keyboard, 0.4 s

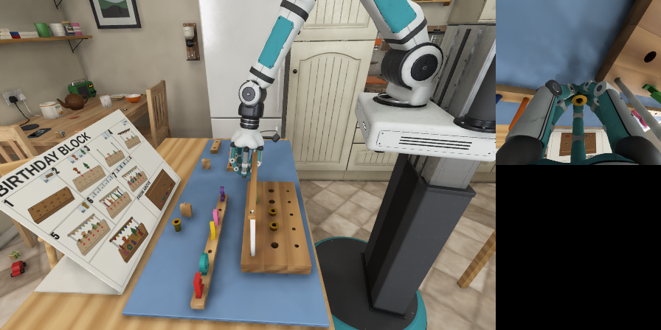R -20 416 668, -13 98 -16, -61 -21 -76, 12, tips 0 -14 146, 14 -5 147, 8 11 147, -8 11 146, -12 -4 147. Base. Camera 473, -1 51 86, 100 2 0

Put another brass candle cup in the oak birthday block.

> d66 r24 s1 i1 e22 l1 x12
